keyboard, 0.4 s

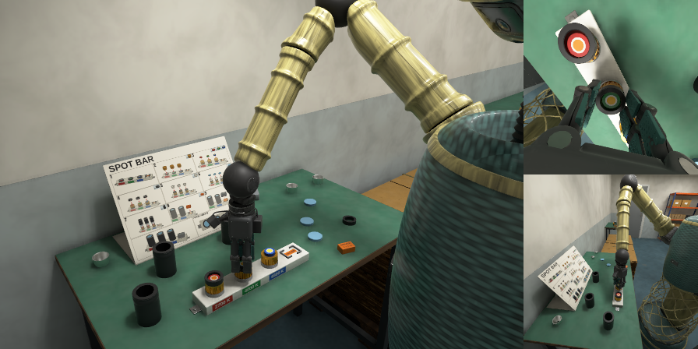R -51 614 826, 0 100 0, 10 0 99, 44. Base. Camera 1496, 0 41 91, 100 0 0

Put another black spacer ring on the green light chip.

> z14
